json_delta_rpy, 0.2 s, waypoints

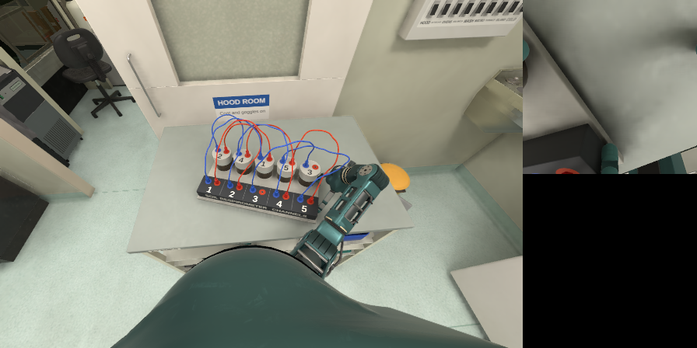R 440 -335 887, 3 9 -100, -97 -23 -5, 146, tips 0 -80 154, 72 42 152, -70 40 154. Base. Head -8 54. Camera 101 -17 1570, 58 -8 -81, -14 -99 0

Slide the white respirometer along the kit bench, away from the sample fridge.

{"arm": {"position": {"x": 5.1, "y": 17.9, "z": 2.3}, "rotation": {"roll": 1.3, "pitch": -0.2, "yaw": 1.0}, "grip": 1.00, "thumb": {"thumb_x": 0.0, "thumb_y": -5.2, "thumb_z": -1.9}, "index": {"index_x": 0.3, "index_y": -0.3, "index_z": -0.1}, "middle": {"middle_x": -3.9, "middle_y": 2.2, "middle_z": -2.0}}}
